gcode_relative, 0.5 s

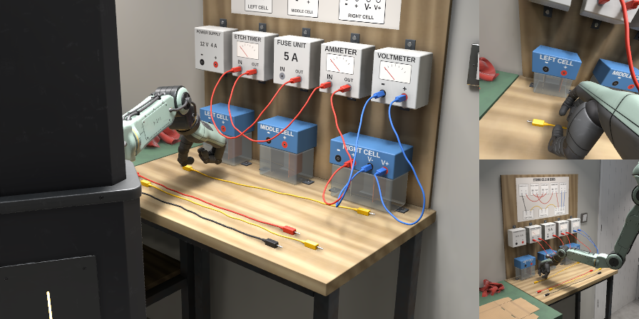R 595 -367 32, 36 11 -93, 30 -95 0, 12, tips 22 34 129, 23 78 131, 8 52 90, -13 48 80. Base. Camera -955 -41 592, 91 -26 -33, -27 -96 0

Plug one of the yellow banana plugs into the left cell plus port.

G91 G1 X26.1 Y11.0 Z-13.0 A-0.2 B0.0 C1.2 S7.3
M100 (thumb) 0.9 4.8 -1.7
M100 (index) 0.6 -4.4 -1.3
M100 (middle) 0.0 0.0 -1.6
M100 (ring) 0.0 -0.1 -1.0
